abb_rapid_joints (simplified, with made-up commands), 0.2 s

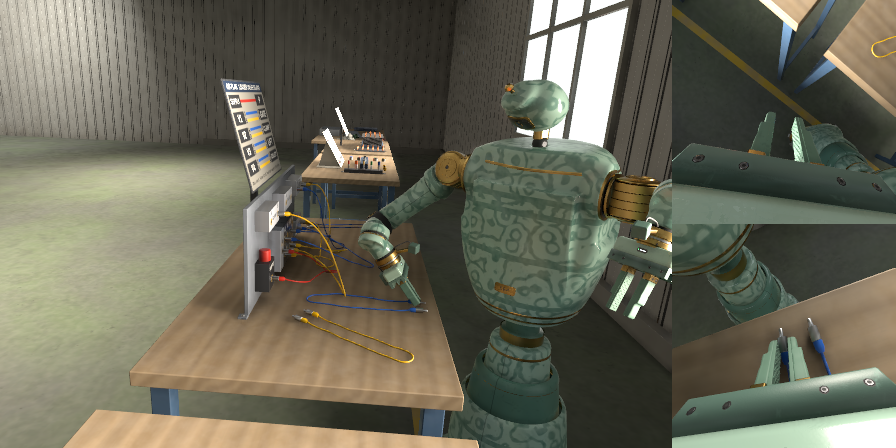R joints 22 47 -30 120 125 -117 -37, 303 -182 879, -34 49 -80, 82 57 0, 12. L joints 99 90 -81 137 115 -91 53, 386 332 1069, 38 -15 -91, -38 -93 0, 25. Torso joints 332. Base. Camera 1324 545 1429, -67 -69 -27, -72 69 4
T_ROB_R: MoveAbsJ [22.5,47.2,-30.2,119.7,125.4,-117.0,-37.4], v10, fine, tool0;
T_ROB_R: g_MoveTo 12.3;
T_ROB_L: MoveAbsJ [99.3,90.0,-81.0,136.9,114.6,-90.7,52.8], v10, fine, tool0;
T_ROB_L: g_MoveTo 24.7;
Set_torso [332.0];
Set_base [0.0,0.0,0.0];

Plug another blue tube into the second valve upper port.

T_ROB_R: MoveAbsJ [23.7,50.0,-29.2,122.7,127.5,-115.1,-33.9], v150, fine, tool0;
T_ROB_R: g_MoveTo 0.0;
